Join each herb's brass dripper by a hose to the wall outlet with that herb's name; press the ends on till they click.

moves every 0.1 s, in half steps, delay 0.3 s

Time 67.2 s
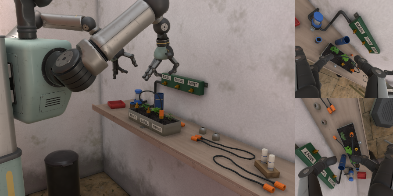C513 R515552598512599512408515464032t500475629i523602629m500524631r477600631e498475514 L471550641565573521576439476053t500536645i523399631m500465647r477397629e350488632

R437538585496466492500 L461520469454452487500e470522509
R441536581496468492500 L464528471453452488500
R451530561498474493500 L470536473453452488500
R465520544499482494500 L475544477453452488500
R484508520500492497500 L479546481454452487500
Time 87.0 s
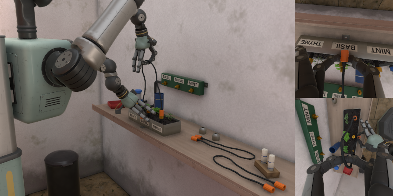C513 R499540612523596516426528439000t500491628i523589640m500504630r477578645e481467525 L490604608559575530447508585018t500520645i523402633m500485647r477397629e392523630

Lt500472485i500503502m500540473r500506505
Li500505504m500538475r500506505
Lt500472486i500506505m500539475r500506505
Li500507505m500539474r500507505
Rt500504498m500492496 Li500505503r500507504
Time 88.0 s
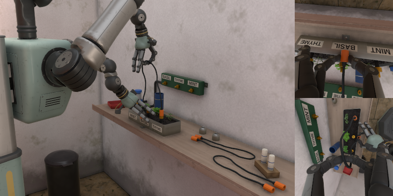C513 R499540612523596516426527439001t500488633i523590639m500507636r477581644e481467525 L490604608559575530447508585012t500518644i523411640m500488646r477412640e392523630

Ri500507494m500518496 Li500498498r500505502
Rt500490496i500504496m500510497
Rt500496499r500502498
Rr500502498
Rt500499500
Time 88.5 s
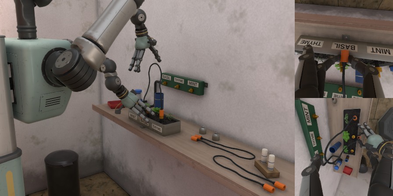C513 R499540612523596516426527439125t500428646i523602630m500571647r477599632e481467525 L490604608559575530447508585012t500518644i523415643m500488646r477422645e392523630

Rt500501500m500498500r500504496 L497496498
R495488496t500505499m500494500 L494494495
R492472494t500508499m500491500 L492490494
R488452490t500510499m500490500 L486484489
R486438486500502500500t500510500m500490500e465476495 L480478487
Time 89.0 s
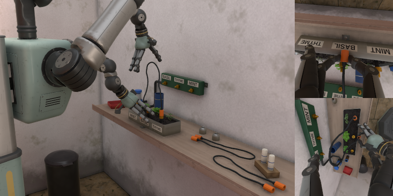C513 R499540612522596516426527439126t500426645i523603629m500572647r477598633e481467525 L490604608559575530447508585012t500518644i523417644m500488646r477423645e392523630

R493436479500508503500t500509500m500490500e468474489 L477468487503502502500
R507446469503516505500t500507500m500489500e481476479 L479460491506508505500
R535464456505528509500t500506500m500489500e509486469 L488454496514518508500
R555484444507540513500t500506499m500489499e537500463 L494452501522528510500
R565494434509546517500t500507500m500489495e550506453 L498456503527536511500
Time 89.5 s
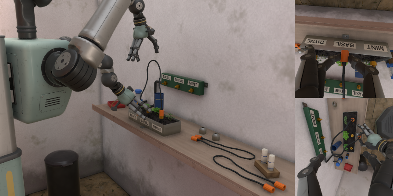C513 R497526609522596516423527442100t500439645i523603629m500557647r477598633e475461522 L486598605558575530449506586012t500518644i523417644m500488646r477423645e391520630

R567498428509550517500t500508499m500488490e545502444 L499458507530542514500
R560498425507550516500t500509500m500489487e539502444 L505460509532542515500
R552500422505550517500t500509497m500490488e542510447 L508462512530542514500
R556510424505546517500t500509494m500490493e546518449 L512464514530542514500
R565524429504540514500t500509491m500490497 L515464520531542512500
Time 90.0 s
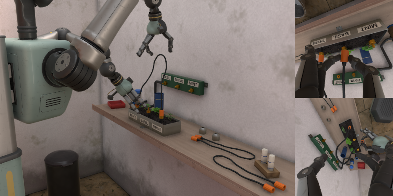C513 R513523592514598516403517481072t500448645i523603629m500538640r477598633e484459509 L485586606559575529479480596012t500518644i523417644m500488646r477423645e388509630

R571548437502528510500t500509488m500490499 L516466518531542512500
R576570443499518507500t500510489m500495500 L515464517533542513500
R581584447499514504500t500510492m500495500 L516464515533542513500
R577588452499510504500t500508496m500496500 L516466515531542512500e496470489
R566600456500510503500t500507499 L519468518532542511500e498474490
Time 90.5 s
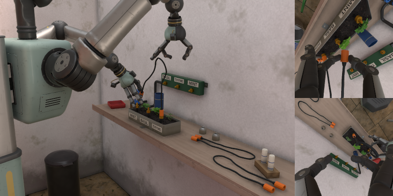C513 R531531573507598516401504516042t500463634i523603629m500523630r477598633e497465493 L489576611561575527520452586012t500518644i523417644m500488646r477423645e385501629

R550604463500510503500t500506501 L521474519532542511500e503480490
R533610468500510503500t500506501e548570482 L525482517532542511500
R520610475500510503500e545576482 L529486518532542511500
R511586480t500504500e533562488 L533490519534542512500
R504552488500504500500t500500499i500499501m500499500 L533490519534542512500
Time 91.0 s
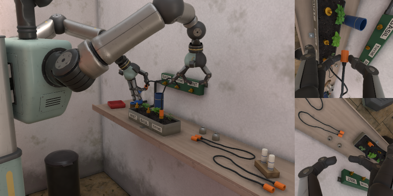C513 R550559561504599515404500527026t500474629i523603629m500518630r477598633e511479484 L495568615563574525555435552012t500518644i523417644m500488646r477423645e384493626

R498524493t500502498i500497503m500495498r500503497 L531490519532542511500
Rt500502500i500500501m500500501r500505496 L531490519532542511500
Rt500501500m500499500 L532492518534540509500
Rt500502501m500502501r500503498 L532494518535540510500
Rr500503497 L532502518535542510500
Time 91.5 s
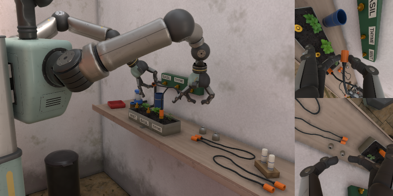C513 R552577557503599514405499531020t500478628i523602630m500516630r477598634e518492480 L505566621564573523575434504012t500518644i523417644m500488646r477423645e389489621

Ri500502498 L530508517534542509500
R497498500i500502498m500501500 L527514517534540509500
L529516518535540510500
L530518517534538509500
L532518515529536508500e533528488
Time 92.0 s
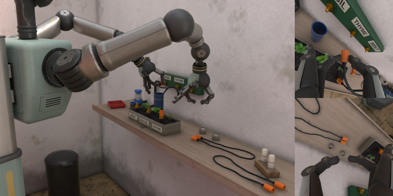C513 R552576557503599514405499531019t500480629i523601631m500517630r477602629e518492480 L515567626566572522572448454012t500518644i523417644m500488646r477423645e396489616

L527514514523528506500e528532494
L520512513516518503500e521532499
L509506507507508501500e514526501
L500502503e507520503
Le505514504
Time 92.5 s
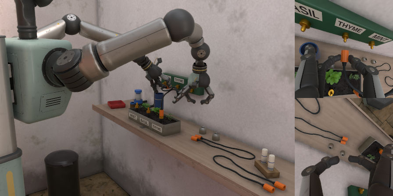C513 R553576557503599514405499531020t500480629i523601631m500518630r477603629e518492480 L524572630567572521556471422012t500518644i523417644m500488646r477423645e404493612

hold
hold
hold
Rr500499501 L498498499500502500500
Lt500473486m500539475
R496496502 L496498499
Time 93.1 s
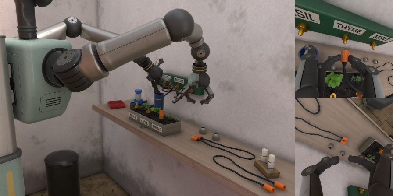C513 R552576557503599514405499531020t500480629i523601631m500518630r477603629e518492480 L525573631567572521555472421012t500518644i523417644m500488646r477423645e404496613

hold
hold
R496498499
hold
L497498500
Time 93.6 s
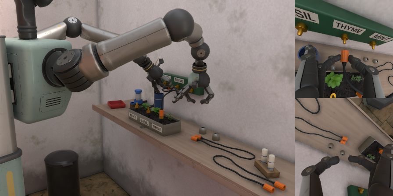C513 R552576558503599514405499531020t500480629i523601631m500518630r477602629e518492480 L525573631567572520554472420012t500518644i523417644m500488646r477423645e404496613

L500498503
L503500505
L508500509500498500500
Rr500501500 L513500513
L513500513
L511498512
L510498510
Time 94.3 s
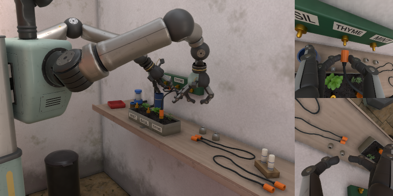C513 R552576558503599514405499531020t500480629i523601631m500518630r477602629e518492480 L527573632567572521554472421012t500518644i523417644m500488646r477423645e406498612

L508496509
Rr500501499 L505496507
Rr500501498 L502496504
L500496503
Rr500503497
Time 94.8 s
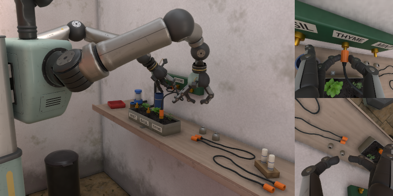C513 R552576558503599514405499531020t500480629i523601631m500518630r477602630e518492480 L531574635566572521555472421012t500518644i523417644m500488646r477423645e409501610

Rr500503496
Rr500504495
Rr500504495
Rr500505494 L501494506
Rr500505493 L504494508
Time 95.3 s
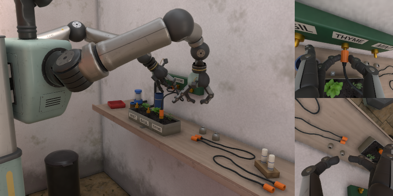C513 R552576558503599514405499531020t500480629i523601631m500518630r477600631e518492481 L531574635566572521555472421012t500518644i523417644m500488646r477423645e410501610

Rr500505493 L507492508
Rr500505492 L508490512
Rr500506491 L513492513
Rr500507490 L513492513
Rr500507490 L508490512e511520496
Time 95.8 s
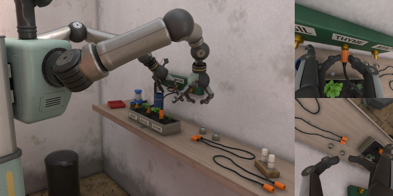C513 R552576558503599514405499531020t500480629i523601631m500518630r477602630e518492481 L532574636566572521555472421012t500518644i523417644m500488646r477423645e411502609

Rr500506491 L508492512e508522499
Rr500506491
Rr500505492
Rr500504492
Rr500504493
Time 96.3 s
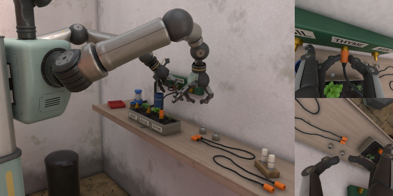C513 R552576558503599514405499531020t500480629i523601631m500518630r477607625e518492481 L533574637566573520555473421012t500517644i523417644m500487646r477423645e412505609

Rr500503494
Rr500503494 L505492509
Rr500503494 L502494507
Rr500502495 L499494504
Rr500502495 L498494503
Rr500502495
Rr500502495
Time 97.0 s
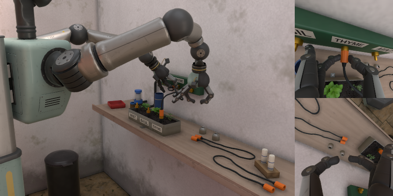C513 R552576558503599514405499531020t500480629i523601631m500518630r477609623e518492481 L533574637566572520555473421012t500517644i523417644m500487646r477423645e412505609

Rr500502495 Lm500540474
Rr500502495
Rr500502495 Lt500492496m500522489
Rr500503494 Lt500517500m500493499
Rr500503494 Lt500516499
Rr500503494 Lt500516498m500493498
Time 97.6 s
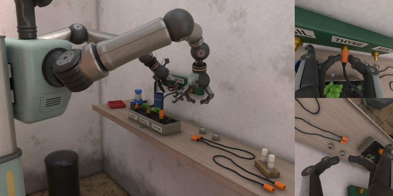C513 R552576558503599514405499531020t500480629i523601631m500518630r477608624e518492481 L533574637566572521555473421013t500518644i523417644m500488646r477423645e411504610

Rr500503494 Lt500511500m500490500
Rr500503494 Lt500503501m500487501
Rr500503494 Lt500499502m500488502
Rr500503494
Rr500503494 L496498499t500498501m500497501
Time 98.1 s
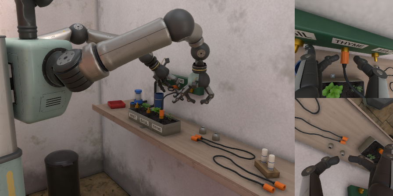C513 R552576558503599514405499531020t500480629i523601631m500518630r477608624e518492480 L533573637566572521555472421039t500535643i523417644m500479644r477423645e411504610

Rr500503494
Rr500503494
Rr500503494
Rr500503494
Rr500503494
Rr500503494
Rr500503494
Rr500503494 L494498501
Rr500503494
Rr500502495
Rr500502495
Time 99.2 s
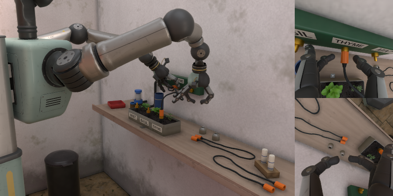C513 R552576558503599514405499531020t500480629i523601631m500518630r477608624e518492480 L533573637566572521555472421046t500533645i523417644m500469646r477423645e411504610

Rr500502495
R500494497r500503494 L491492498
R502486494r500503494 L485482496
R507472491r500503494 L477466494
R514458486r500503494 L468448489
R521450481r500503494 L451440494
R522446479r500503494 L436442503
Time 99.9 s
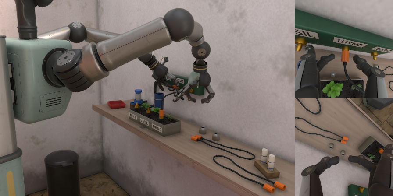C513 R554573557503599514405499531020t500480629i523601631m500518630r477608624e518491480 L531570637567572521555472421046t500533645i523417644m500469646r477423645e408500611

R522452472500498500500r500503494 L416446515
R523464465500496500500r500503494 L398454528
R526480449498494499500r500503494 L389458537
R527498432498492499500r500503494e499502466 L385460538
R525510428501492498500r500500499e503508458 L389462537494494501500
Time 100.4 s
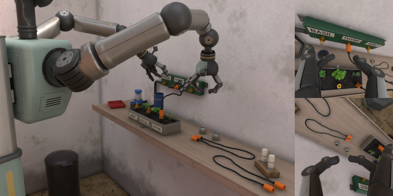C513 R560562551503599514405498531020t500480629i523601631m500518630r477608624e516488479 L515556638567571521555472421046t500533645i523417644m500469646r477423645e395489617

R521512435501492498500r500496503 L396466534488486498500
R515510453498494499500r500496504 L408474532477474494500
R507506475 L422480527465460490500
R501500493r500501499 L432482525457450486500
R498498499r500503497 L434482522453444485500
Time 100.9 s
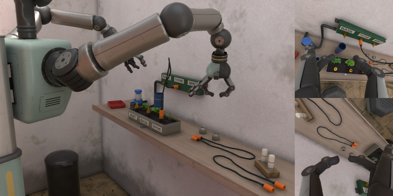C513 R567563534503599515403499525020t500480629i523601631m500518630r477603629e516489468 L485546648566571522560467427046t500533645i523417644m500469646r477423645e365481627

L435482520451442484500
Rr500503497 L437482518453442482500e449512506
L437482518454442484500
L435482520453442482500
L437484518454444484500
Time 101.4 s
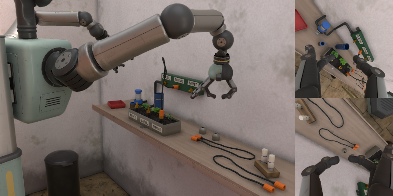C513 R568564532503599514403500524020t500480629i523601631m500518630r477601631e516489467 L467541655565572524576437484046t500533645i523417644m500469646r477423645e346486631

L438484520454444484500
L449484516461452484500
L460490512472464487500
L475494506482478493500
hold
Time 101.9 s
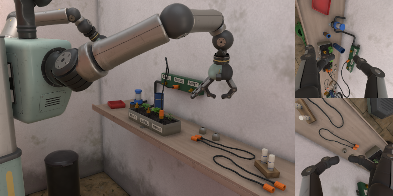C513 R568564532503599514403500524020t500480629i523601631m500518630r477601631e516489467 L450537660563572527555433551046t500533645i523417644m500469646r477423645e331490632

hold
hold
hold
L496498499
hold
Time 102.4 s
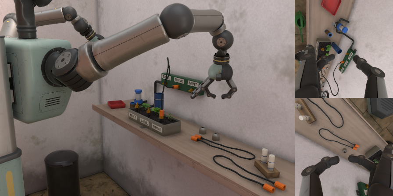C513 R568564532503599514403500524020t500480629i523601631m500518630r477601631e516489467 L446536661563573528544438565046t500533645i523417644m500469646r477423645e327492632

R497492498 L497492498e504488498
R497480498e499480504 L498480499e504476498
R498466499e501468506 L498466499e504466501
R498456499e501458506 L497456498e504458501
R497448498e499454507 L496448499e506454499
R496446499e498454509 L497448500e506456499
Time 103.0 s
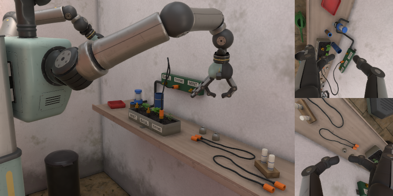C513 R568562532503599514403500524020t500480629i523601631m500518630r477601631e516487467 L446534661563573528544438564046t500533645i523417644m500469646r477423645e327489631

R497452500e499458507 L498454499e507458501
R497456500e502458507 L498456499e504458501
R498458499e501458506 L498456499e504458501
R498456499e501456506 L498456499e504458501
R497458498e501458506 L496460499e504460501
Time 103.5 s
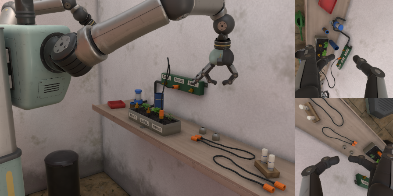C513 R568548532503599514403500524020t500480629i523601631m500518630r477601631e515475467 L446521661563573528544437564046t500533645i523417644m500469646r477423645e327477631

R496458499e501460506 L496458499e504460501
R496456499e501460506 L497456498e504460501
R498460499e501460506 L498460499e504460501
R498460499e501460506 L498462499e504460501
R497462498e501462506 L498462499e504462501
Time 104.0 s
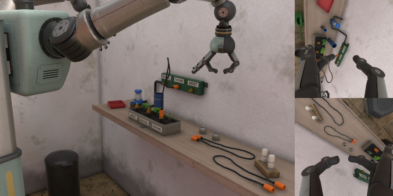C513 R568537532503599514403500524020t500480629i523601631m500518630r477601631e515464467 L446509661563573528544437564046t500533645i523417644m500469646r477423645e327466631

R496468499e502466504 L497468498e503466502
R496482499e505478504 L496482499e503476502
Re503492505 Le503490502
R498498499
hold
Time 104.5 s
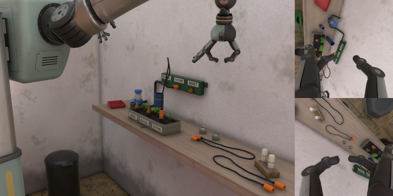C513 R568527532503599514403500524020t500480629i523601631m500518630r477601631e516453467 L446499661563573528544437564046t500533645i523417644m500469646r477423645e327455631

hold
hold
B500497499
B502488495
B504475488
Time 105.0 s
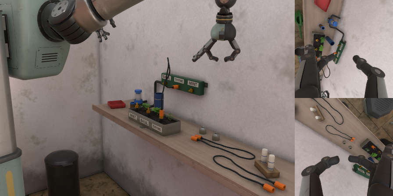C513 R568527532503599513403500524020t500480629i523601631m500518630r477601631e516452467 L446499662563573528544438564046t500533645i523417644m500469646r477423645e327454631

B505462482
B506451478
B506447476
B506446475
B506449476
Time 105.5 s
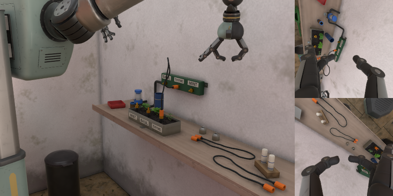C513 R575525522504599513404501527020t500480629i523601630m500518630r477601631e523452457 L458499656564572525546438563046t500533645i523417644m500469646r477423645e340454628

B505456479
B504466483
B503479490
B501492496
hold
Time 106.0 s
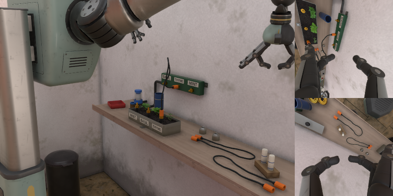C513 R602527486504599513407499536020t500480629i523601630m500518630r477601631e542452428 L497498629565573520552437558046t500533645i523417644m500469646r477423645e374454615

hold
hold
hold
hold
hold
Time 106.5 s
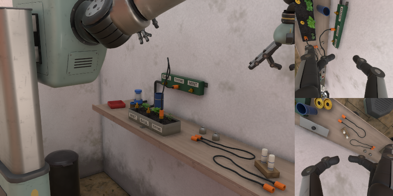C513 R605526480505599513407500537020t500480629i523601630m500518630r477601631e545452422 L503499626566573518553438558046t500533645i523417644m500469646r477423645e380454612

hold
hold
R493496502
R495504503500492497500
R496514505498482496500
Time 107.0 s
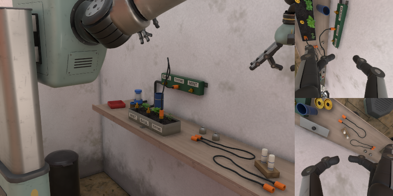C513 R606527479505599513407499538020t500480629i523601630m500518630r477601631e545452422 L504499625566573518553437557046t500533645i523417644m500469646r477423645e381454612

R497526510498468493500
R496536515499458492500
R495544516498452490500e512526502
R495544519497448488500e516532503
R494544521497446488500e516534503
